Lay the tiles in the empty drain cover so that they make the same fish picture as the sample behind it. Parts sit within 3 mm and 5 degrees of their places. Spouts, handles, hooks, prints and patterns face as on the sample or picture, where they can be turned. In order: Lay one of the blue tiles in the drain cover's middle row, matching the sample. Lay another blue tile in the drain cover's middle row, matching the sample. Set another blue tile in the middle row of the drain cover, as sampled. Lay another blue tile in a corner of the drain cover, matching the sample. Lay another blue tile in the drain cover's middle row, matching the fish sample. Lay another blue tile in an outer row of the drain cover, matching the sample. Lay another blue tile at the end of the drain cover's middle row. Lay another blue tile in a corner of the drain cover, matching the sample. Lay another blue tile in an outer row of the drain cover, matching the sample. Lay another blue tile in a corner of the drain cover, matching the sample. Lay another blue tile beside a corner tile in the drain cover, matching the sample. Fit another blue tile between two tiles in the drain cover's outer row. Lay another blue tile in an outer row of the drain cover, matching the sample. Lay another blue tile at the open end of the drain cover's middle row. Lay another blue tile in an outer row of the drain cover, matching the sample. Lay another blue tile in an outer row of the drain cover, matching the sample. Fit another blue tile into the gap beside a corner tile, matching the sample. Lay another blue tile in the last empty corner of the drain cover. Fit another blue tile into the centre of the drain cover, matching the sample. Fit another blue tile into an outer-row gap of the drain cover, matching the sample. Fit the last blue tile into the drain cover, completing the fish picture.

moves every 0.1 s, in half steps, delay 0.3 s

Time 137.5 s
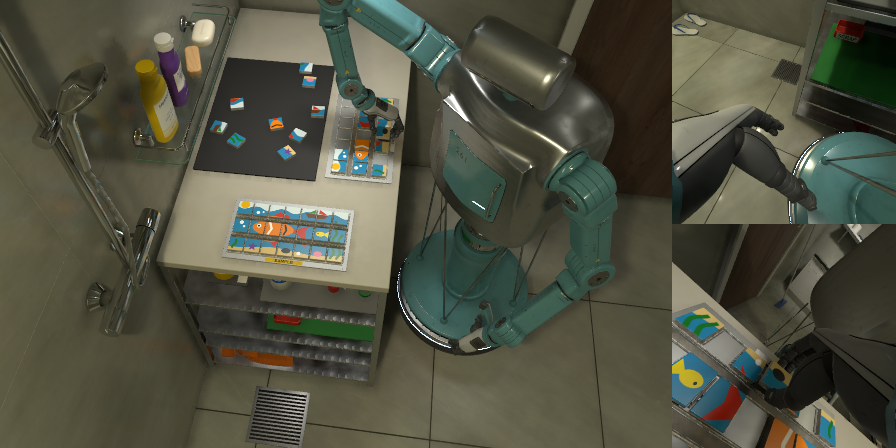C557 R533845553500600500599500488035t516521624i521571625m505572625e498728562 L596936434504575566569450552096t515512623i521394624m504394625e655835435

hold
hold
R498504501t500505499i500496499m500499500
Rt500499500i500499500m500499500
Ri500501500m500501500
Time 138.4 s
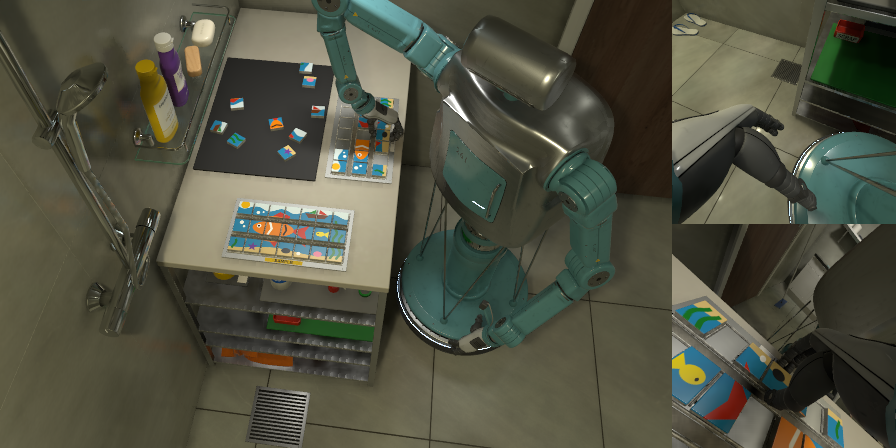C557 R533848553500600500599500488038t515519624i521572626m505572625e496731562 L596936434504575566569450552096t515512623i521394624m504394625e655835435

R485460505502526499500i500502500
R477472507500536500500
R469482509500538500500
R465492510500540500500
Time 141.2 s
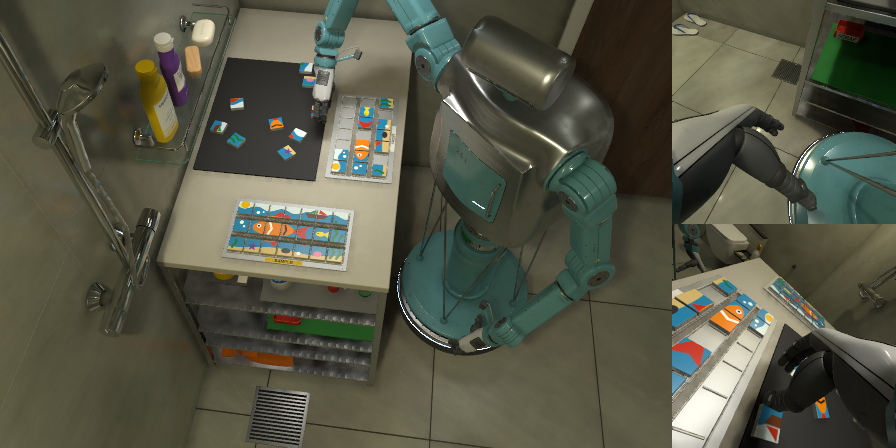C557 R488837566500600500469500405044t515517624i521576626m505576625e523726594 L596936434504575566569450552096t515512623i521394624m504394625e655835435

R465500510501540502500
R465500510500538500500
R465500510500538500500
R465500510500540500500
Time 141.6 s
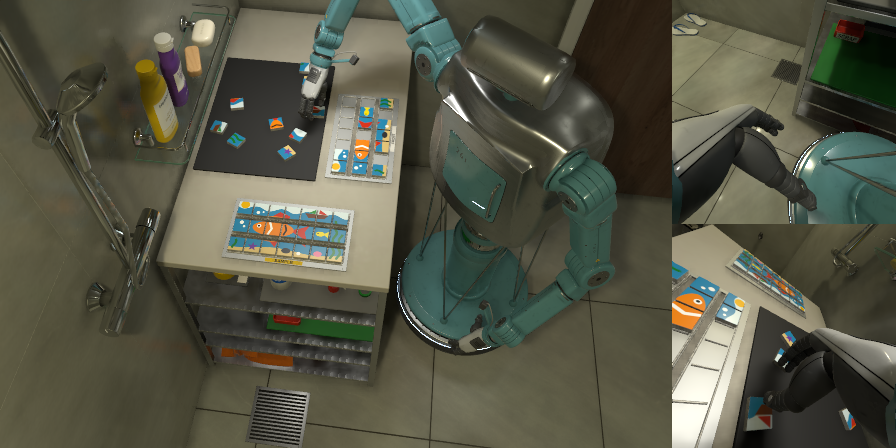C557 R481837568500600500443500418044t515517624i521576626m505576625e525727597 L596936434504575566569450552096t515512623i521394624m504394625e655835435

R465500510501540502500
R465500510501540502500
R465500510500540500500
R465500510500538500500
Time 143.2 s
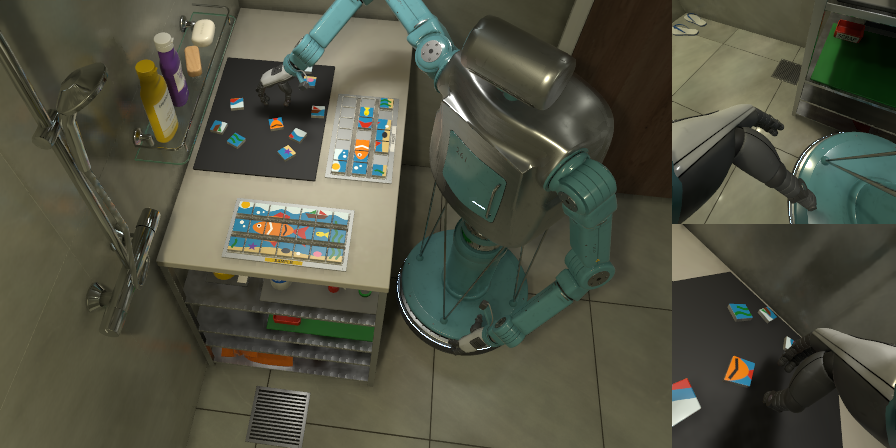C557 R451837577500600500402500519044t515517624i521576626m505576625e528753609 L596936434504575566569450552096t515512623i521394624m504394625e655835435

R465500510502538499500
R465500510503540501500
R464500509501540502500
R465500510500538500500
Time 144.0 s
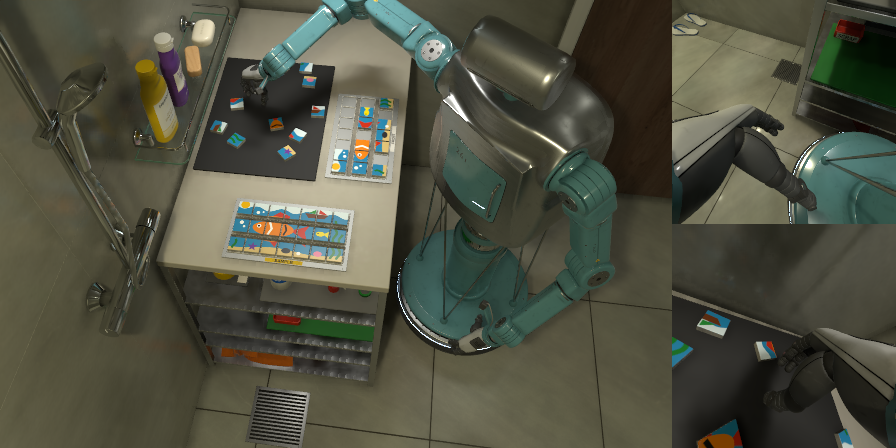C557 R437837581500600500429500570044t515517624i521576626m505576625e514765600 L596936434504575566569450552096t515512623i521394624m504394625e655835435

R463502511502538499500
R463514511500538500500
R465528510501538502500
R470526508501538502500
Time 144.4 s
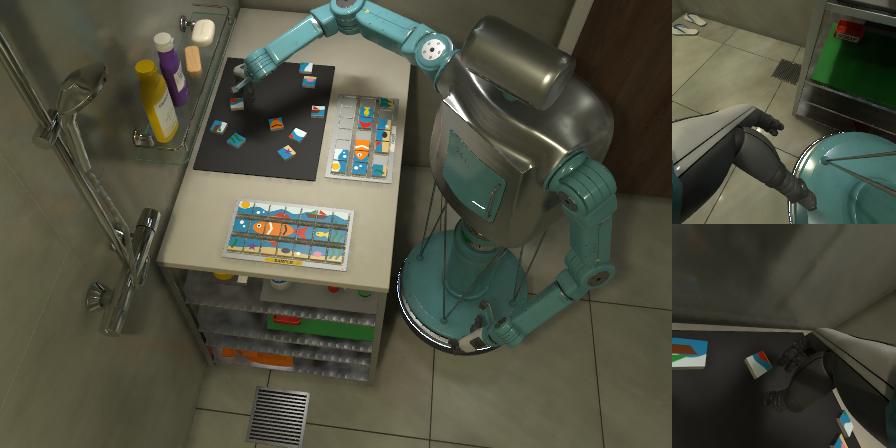C557 R429837584500600500452500588044t515517624i521576626m505576625e506771592 L596936434504575566569450552096t515512623i521394624m504394625e655835435

R478518506503532501500
R491508504502520499500
hold
hold
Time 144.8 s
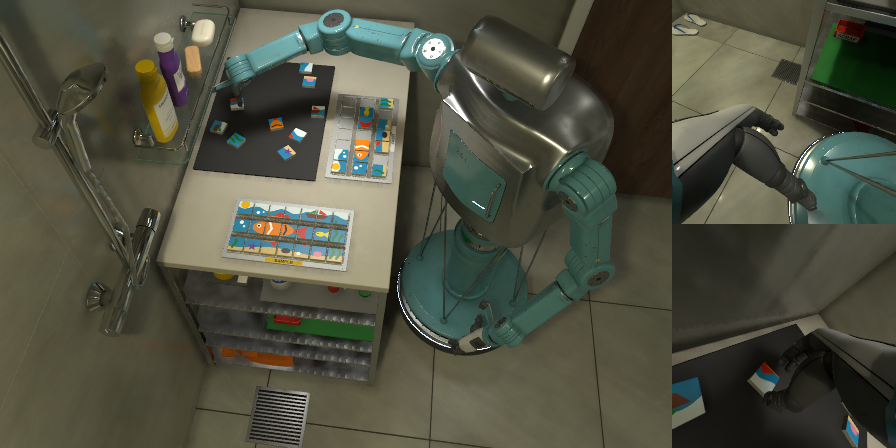C557 R422842586500600499478501598044t515517624i521576626m505576625e497778579 L596936434504575566569450553096t515512623i521394624m504394625e655835435

R498500501501500502500
hold
hold
R499512498t500498500i500502500m500502500e497498495
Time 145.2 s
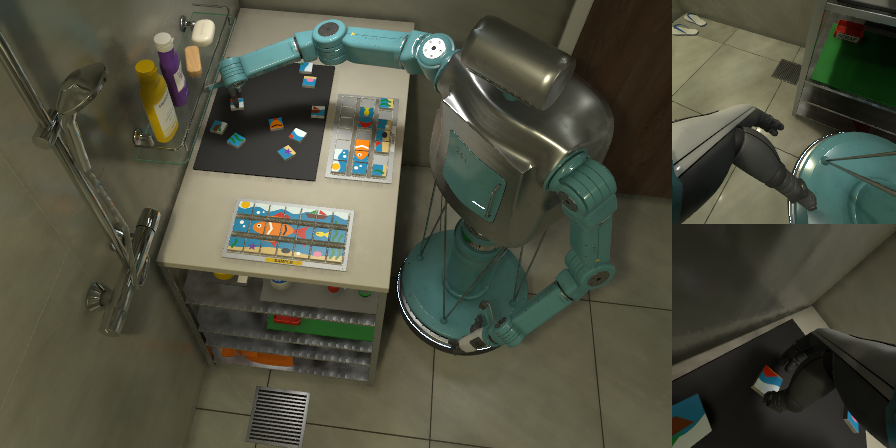C557 R421843586501600500487500599044t515517624i521576626m505576625e495780574 L596936434504575566569450552096t515512623i521394624m504394625e655835435

R499524498
R498526496
R500522500
R500512500
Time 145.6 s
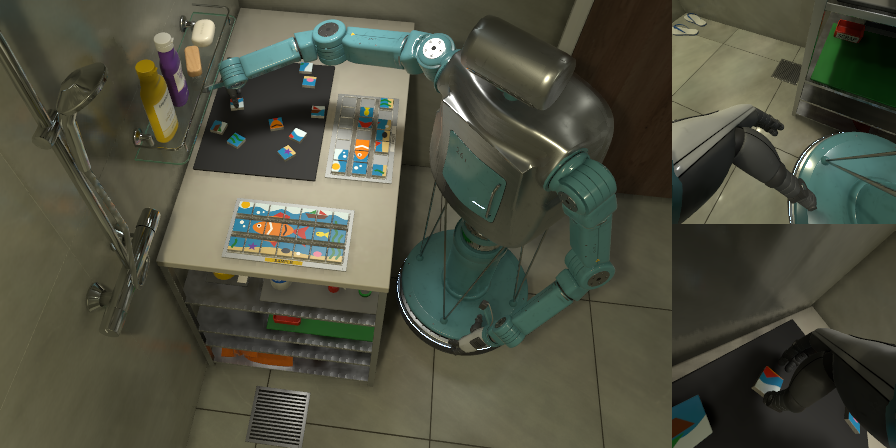C557 R421843586500600500487500599045t515517624i521577626m505576625e495780574 L596936434504575566569450552096t515512623i521394624m504394625e655835435

hold
hold
hold
Rt500506500i500495500m500495500
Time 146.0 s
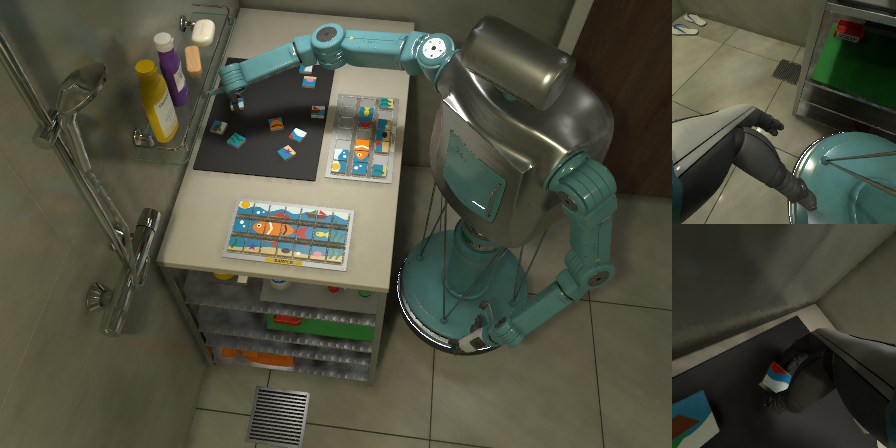C557 R420848586500600500487500599048t515515624i521578626m505578625e494781572 L596936434504575566569450552096t515512623i521394624m504394625e655835435

hold
R500502500i500495500
Rt500504500i500494500m500495500
Rt500499500
R500500500t500503500i500498500m499500500
Rt500508499i500497499m500500499
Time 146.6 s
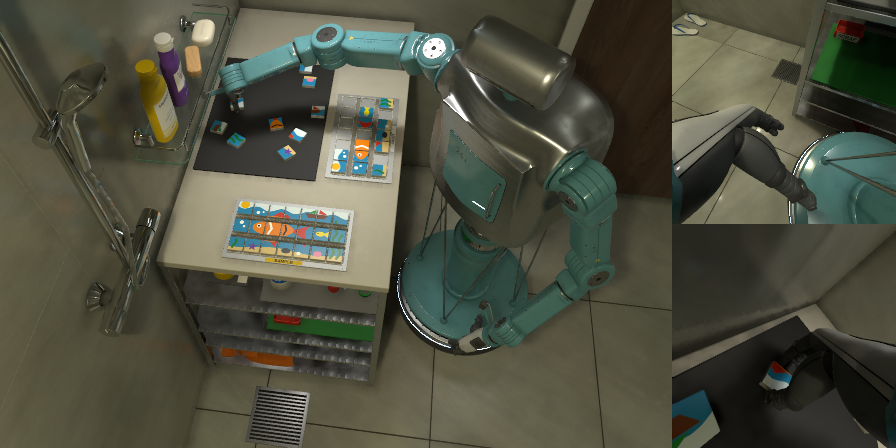C557 R420848586500600500487500599039t515520625i521574626m505574625e494781572 L596936434504575566569450552096t515512623i521394624m504394625e655835435

Rt501513497i500495498m500499499
hold
R500498500t501511498i499492498m500495499
R500488500
R500470500
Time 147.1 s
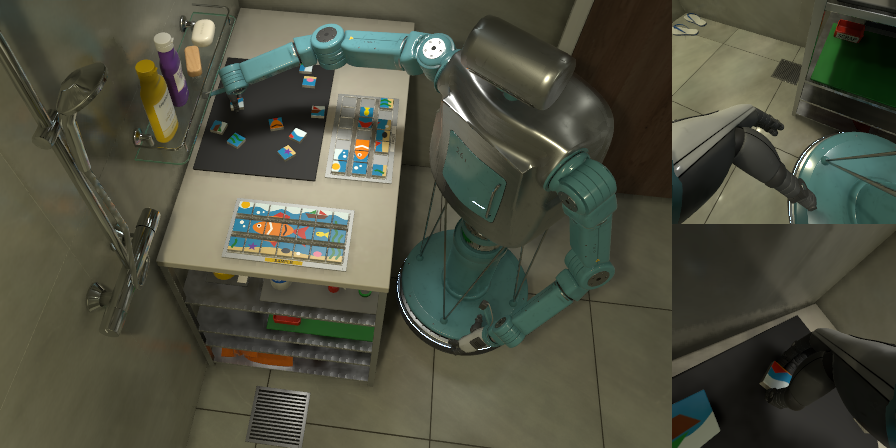C557 R420848586500600500487500599036t515522624i521573625m504573625e494781572 L596936434504575566569450552096t515512623i521394624m504394625e655835435

R502466499500492500500i500492499
R507474496500480500500
R517480494500468500500
R522472489500462500500
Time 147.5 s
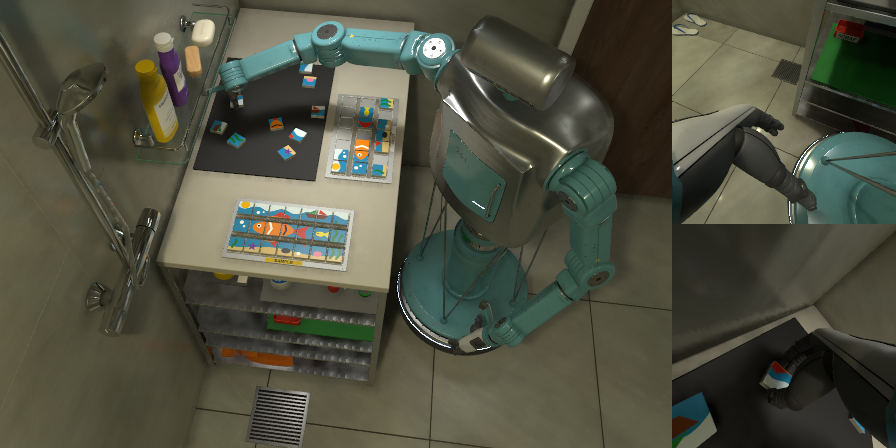C557 R420844586500600500486500599036t515521624i521572625m504572625e494780573 L596936434504575566569450552096t515512623i521394624m504394625e655835435

R525474488499462498500
R527486487499462498500
R527496487497460499500
R527500487498460501500
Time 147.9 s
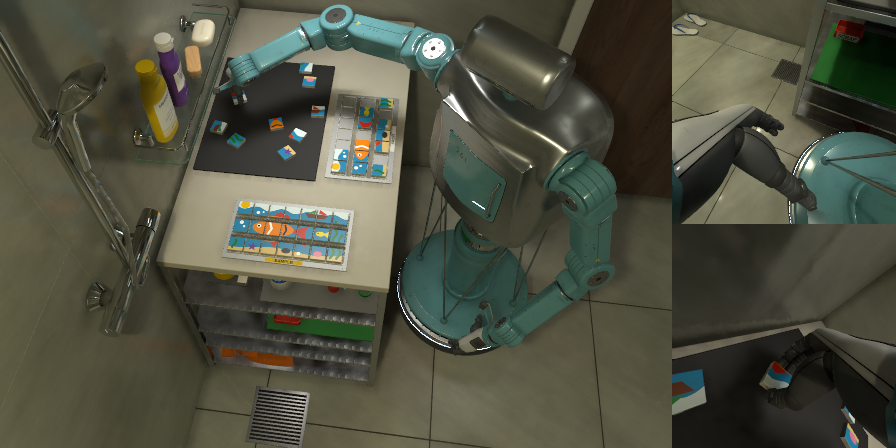C557 R424839584500600501464499593036t515521624i521572625m504572625e500776584 L596936434504575566569450552096t515512623i521394624m504394625e655835435

R525500488500460500500
R525500488499460498500
R525500488499460498500
R525500488500462500500
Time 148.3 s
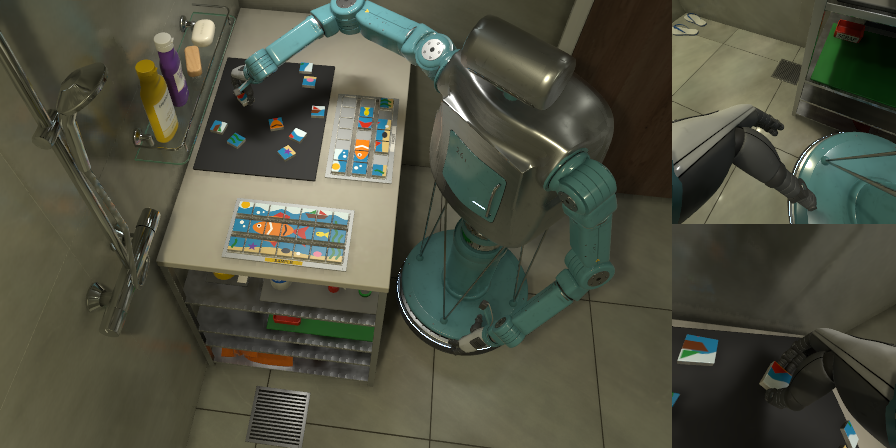C557 R430838581499600500439500579036t515521624i521572625m504572625e507770594 L596936434504575566569450552096t515512623i521394624m504394625e655835435

R525500488500462500500
R526500489500460500500
R526500489497460499500
R527500487497462499500
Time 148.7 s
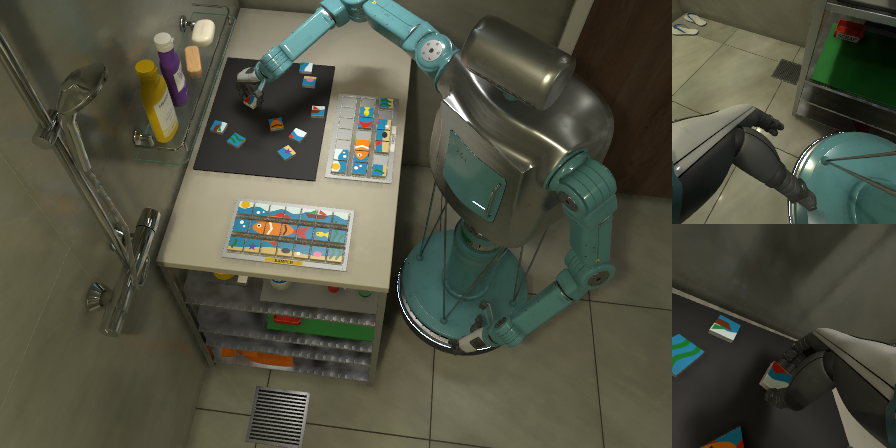C557 R435838579500600501419500558036t515521624i521572625m504572625e513765600 L596936434504575566569450552096t515512623i521394624m504394625e655835435

R525498488500462500500
R525500488500460500500e525484515
R525500488500460500500e528486515
R525498488500460500500
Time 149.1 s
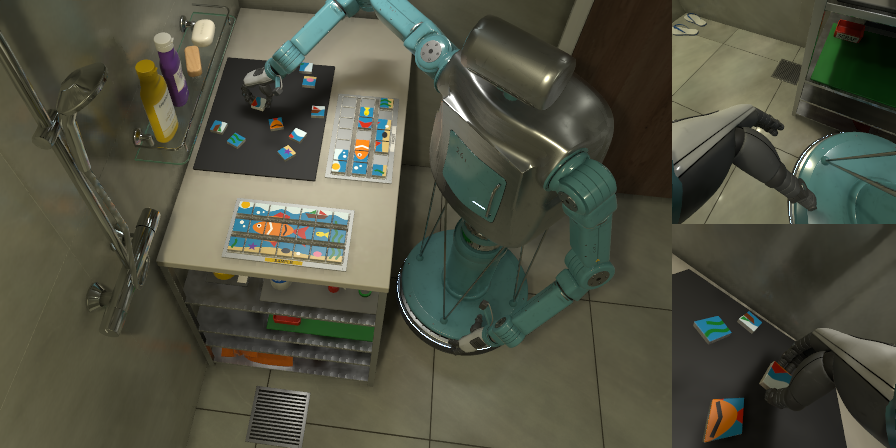C557 R440838576500600500405500533036t515521624i521572625m504572625e519760604 L596936434504575566569450552096t515512623i521394624m504394625e655835435

R528500489499462498500
R527500487499462498500
R525500488500460500500
R525500488500460500500
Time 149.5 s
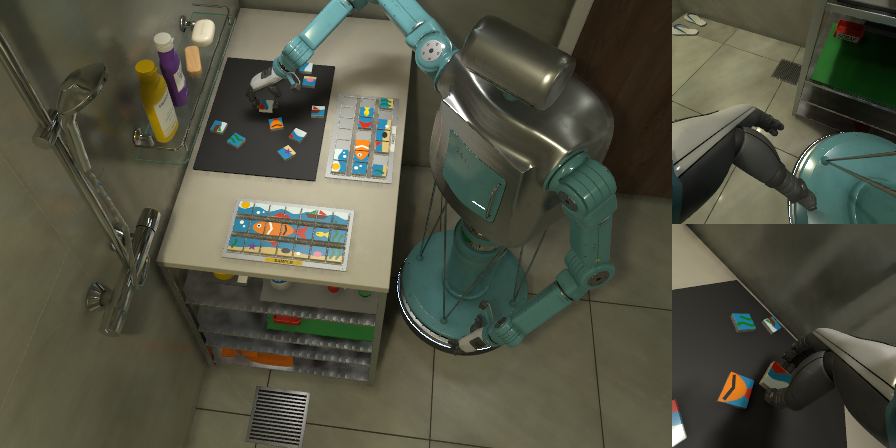C557 R446838574500600501400500504036t515521624i521572625m504572625e524756607 L596936434504575566569450552096t515512623i521394624m504394625e655835435

R525500488500460500500
R525500488499460498500
R525500488499460498500
R525500488500460500500
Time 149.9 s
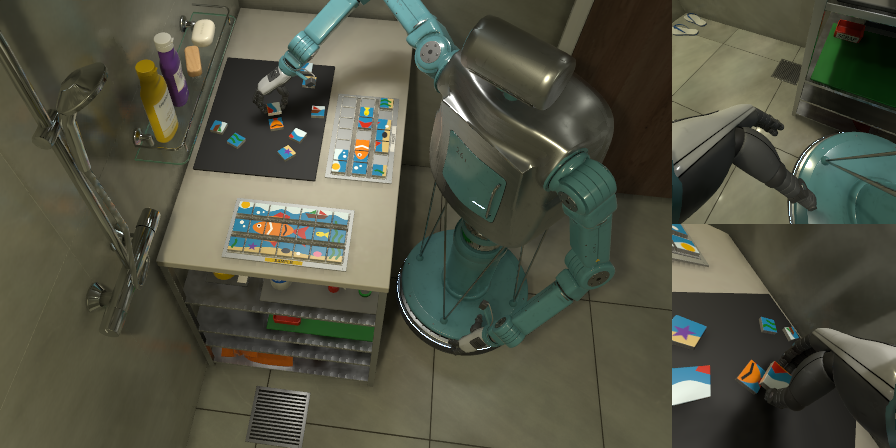C557 R451838571500600501403500475036t515521624i521572625m504572625e528752608 L596936434504575566569450552096t515512623i521394624m504394625e655835435

R525500488500460500500
R528500489500460500500
R527500487500460500500
R526500485498460501500
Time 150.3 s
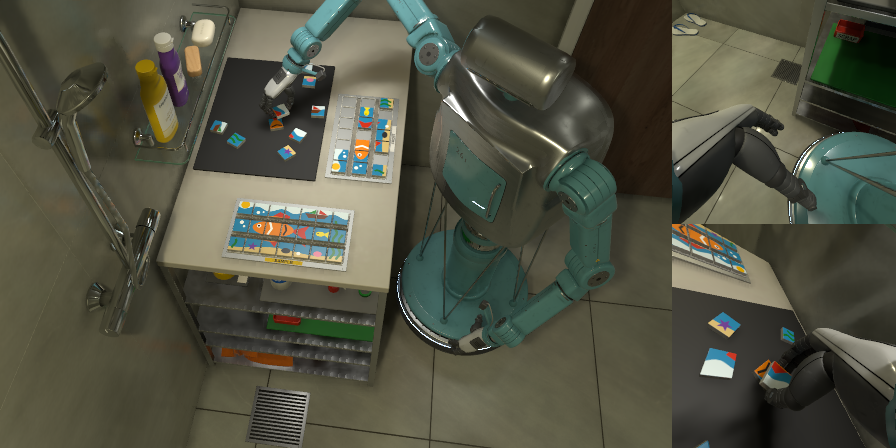C557 R457838568500600500414500449036t515521624i521572625m504572625e529748608 L596936434504575566569450552096t515512623i521394624m504394625e655835435

R526500485498460501500
R527500487500458500500
R525500488502458499500
R525500488500460500500
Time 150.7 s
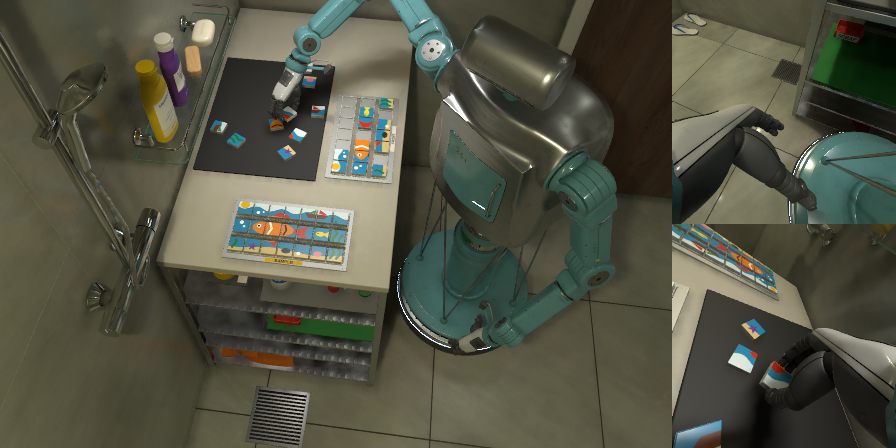C557 R462838566500600500432500427036t515521624i521572625m504572625e532752610 L596936434504575566569450552096t515512623i521394624m504394625e655835435

R525500488499460498500
R525500488499460498500
R525500488500460500500
R527500487500460500500
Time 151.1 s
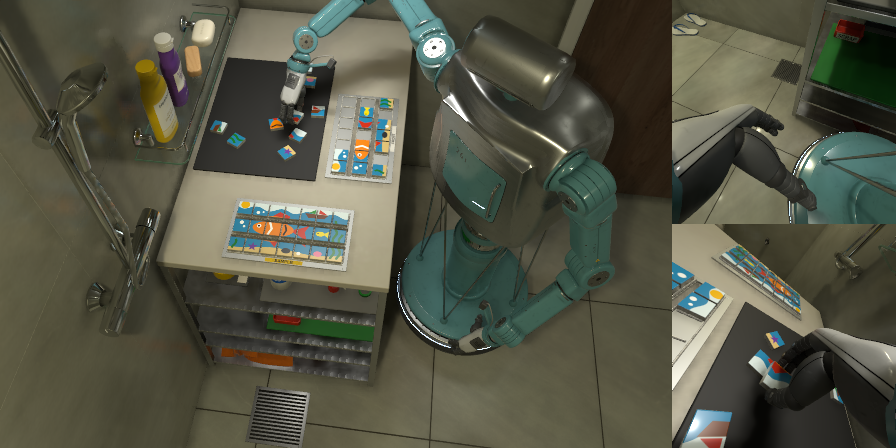C557 R468838563500600500457500410036t515521624i521572625m504572625e533756611 L596936434504575566569450552096t515512623i521394624m504394625e655835435

R527498487500462500500
R525500488502462499500
R525500488500460500500
R525500488500460500500
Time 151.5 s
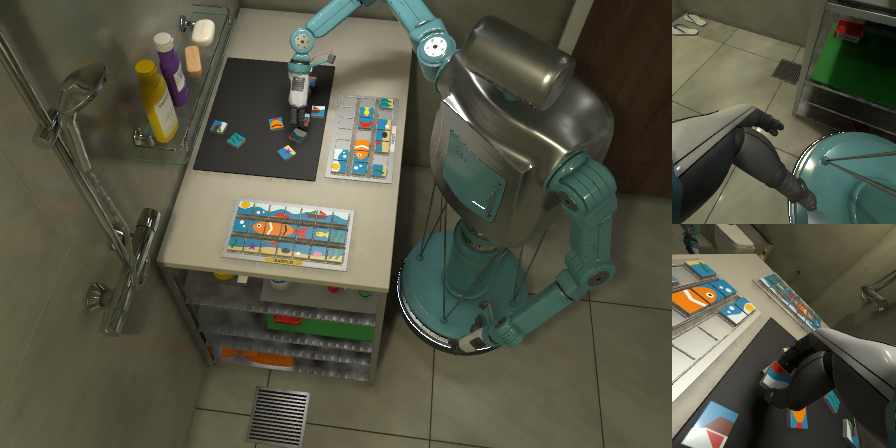C557 R473838560500600500485500401036t515521624i521572625m504572625e532758611 L596936434504575566569450552096t515512623i521394624m504394625e655835435

R525500488500460500500
R524500486500460500500
R525500488500462500500
R525500488502462499500
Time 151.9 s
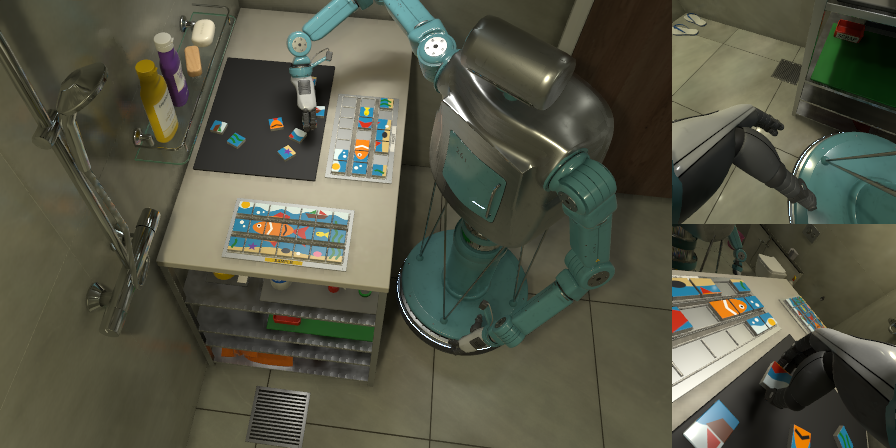C557 R479838558500600500513500401036t515521624i521572625m504572625e529759610 L596936434504575566569450552096t515512623i521394624m504394625e655835435

R527500487501460497500
R527500487499460498500
R525500488500460500500
R525500488500460500500
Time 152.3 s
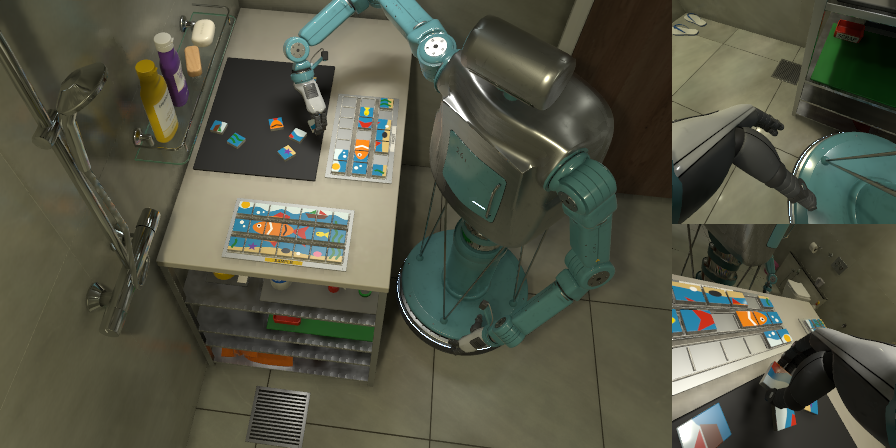C557 R484838555500600500541500409036t515521624i521572625m504572625e526760608 L596936434504575566569450553096t515512623i521394624m504394625e655835435

R525500488500462500500
R527500487500462500500
R525500488500460500500
R525500488500460500500
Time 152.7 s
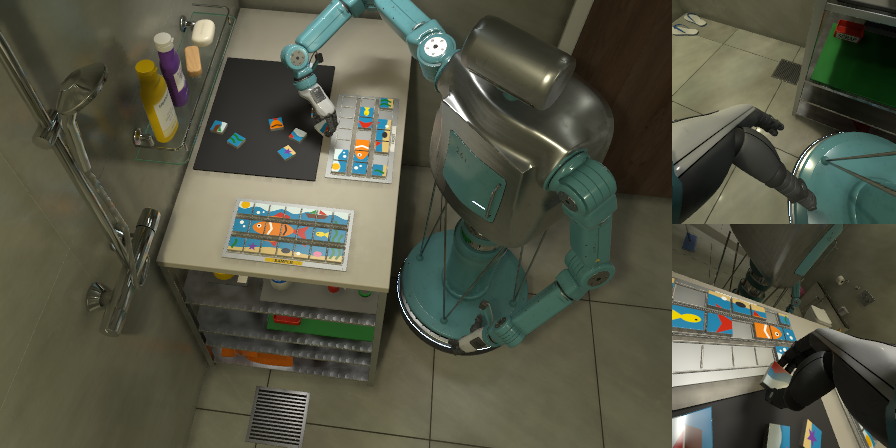C557 R489838552500600500566500425036t515521624i521572625m504572625e523762607 L596936434504575566569450552096t515512623i521394624m504394625e655835435

R525500488502462499500
R527500487502460499500
R527502487499460498500t500511498
R525504488499460498500
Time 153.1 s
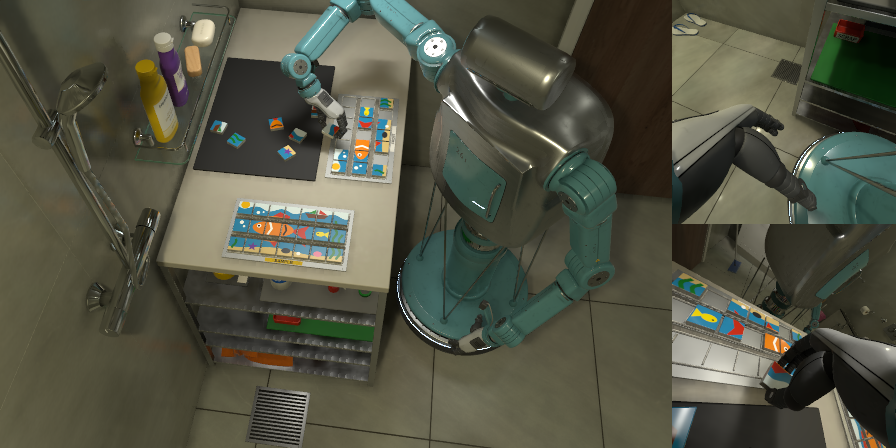C557 R495838550500600500585500447036t515521624i521572625m504572625e519763604 L596936434504575566569450552096t515512623i521394624m504394625e655835435

R523514489500462500500
R520528490500466500500
R513528494500474500500
R505516497
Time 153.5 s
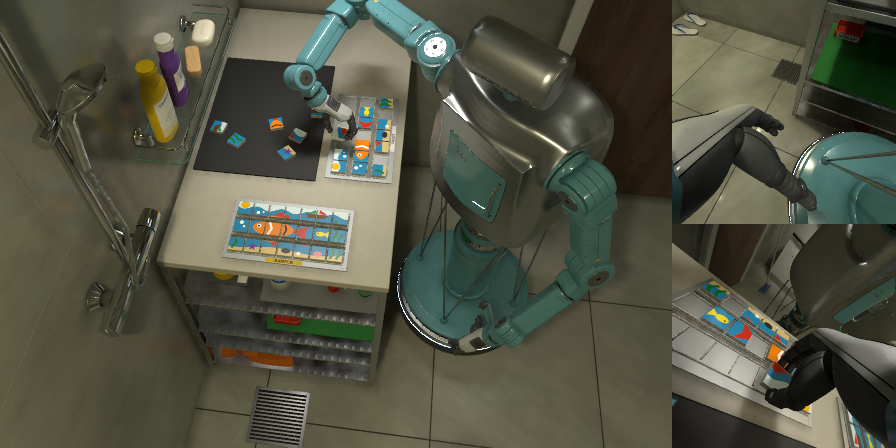C557 R500839547500600500596500473036t515521624i521572625m504572625e516765602 L596936434504575566569450552096t515512623i521394624m504394625e655835435

R500504500500496500500
hold
hold
hold
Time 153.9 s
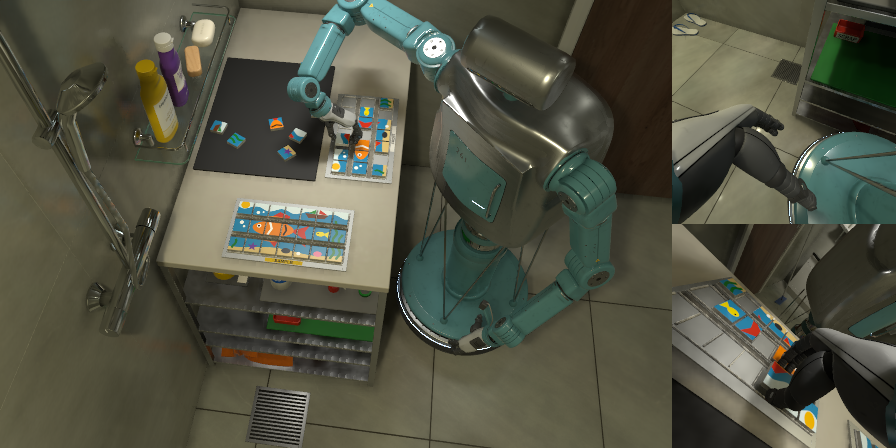C557 R503843546500600500599500488036t515521624i521572625m504572625e512767599 L596936434504575566569450552096t515512623i521394624m504394625e655835435

hold
R502510499
R502520499
R500524500
R500522500
R500514500
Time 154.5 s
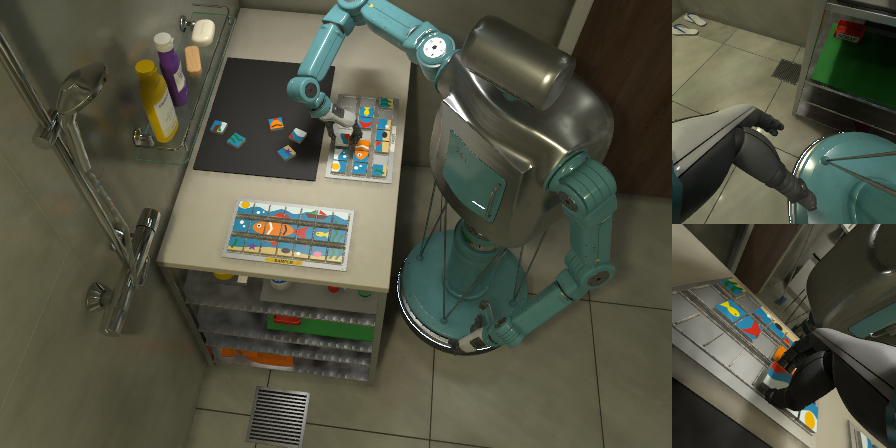C557 R502844546500600500599500488036t515521624i521572625m504572625e512767599 L596936434504575566569450552096t515512623i521394624m504394625e655835435

hold
R500502500
hold
hold
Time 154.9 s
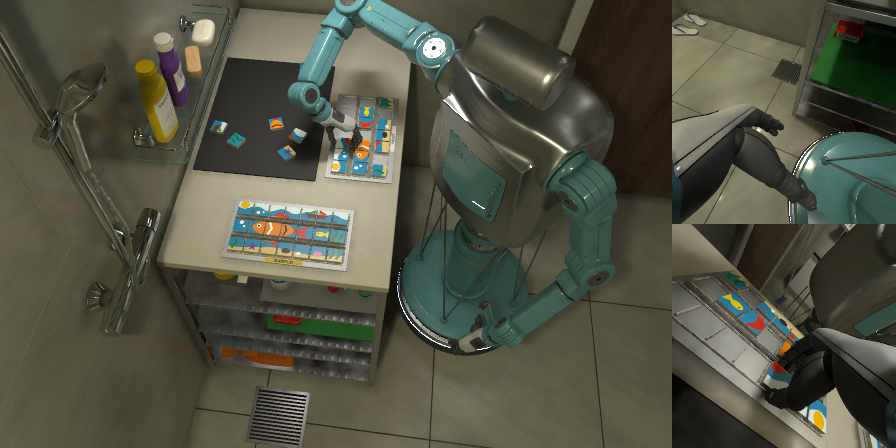C557 R503848546500600500599500488035t515521624i521571625m504572625e511769598 L596936434504575566569450552096t515512623i521394624m504394625e655835435

R500504500t500506499i500496499m500498499
Rt500501500i500500501m500501500
Rt500499500i500501500
R500498500t500499500i500502500m500502501
R500480500t500498500i500502500m500503501
R500460500501502502500t500498500i500503500m500504500
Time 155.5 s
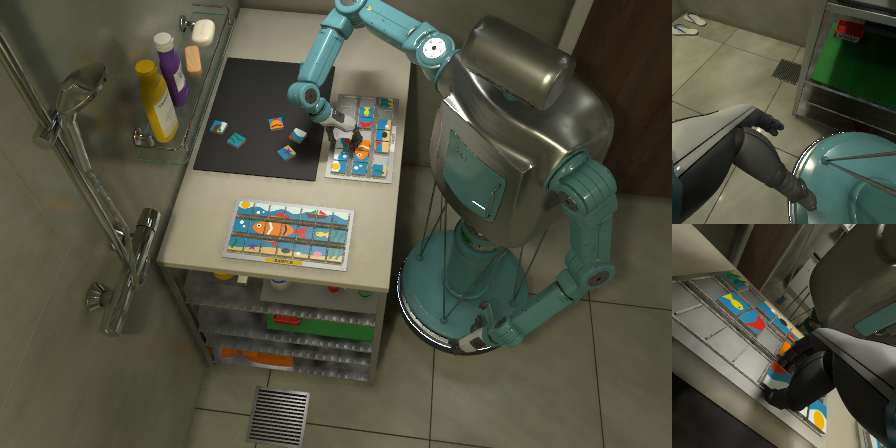C557 R503848546501600500599499488037t515520624i521572625m504572624e511769597 L596936434504575566569450552096t515512623i521394624m504394625e655835435

R494454501500514500500t500498500
R485460501500528500500m500501500
R476472501500536500500
R471482501500538500500
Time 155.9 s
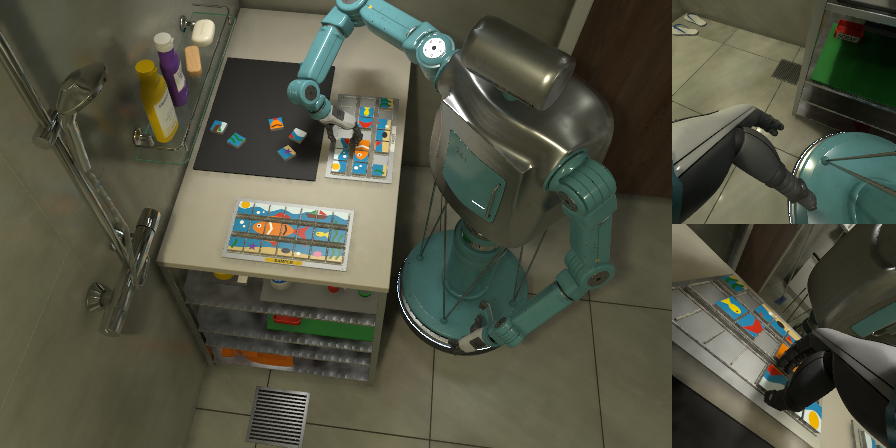C557 R503844546500600500599500488041t515518624i521574626m504575625e512767599 L596936434504575566569450552096t515512623i521394624m504394625e655835435

R470492502500540500500
R468498502500540500500
R470500502500540500500
R470500502500540500500
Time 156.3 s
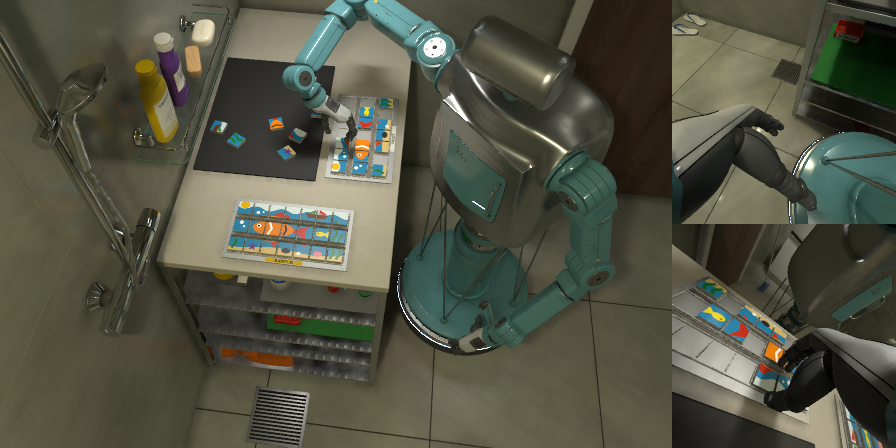C557 R498838546500600500594500465044t515517624i521576626m504576625e515765601 L596936434504575566569450552096t515512623i521394624m504394625e655835435

R470500502500540500500
R468500502500540500500
R470500502501538502500e511502508
R470500502499538503500 Le500500500
